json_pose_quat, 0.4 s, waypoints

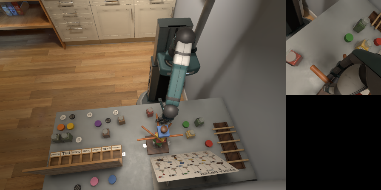R 509 -176 192, -5 -58 -81, -8 81 -57, 6, tips 17 36 124, 20 57 126, 4 57 125. Base. Camera 849 -337 1115, -51 8 -86, 10 99 3
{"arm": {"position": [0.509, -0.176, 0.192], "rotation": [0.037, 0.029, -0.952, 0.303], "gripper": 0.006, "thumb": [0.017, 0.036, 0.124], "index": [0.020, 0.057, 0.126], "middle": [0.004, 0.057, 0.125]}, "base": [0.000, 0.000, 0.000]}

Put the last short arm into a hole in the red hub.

{"arm": {"rotation": [0.036, 0.029, -0.951, 0.305], "gripper": 0.011, "thumb": [0.017, 0.032, 0.124], "index": [0.020, 0.061, 0.126], "middle": [0.004, 0.060, 0.125]}, "base": [0.000, 0.000, 0.001]}
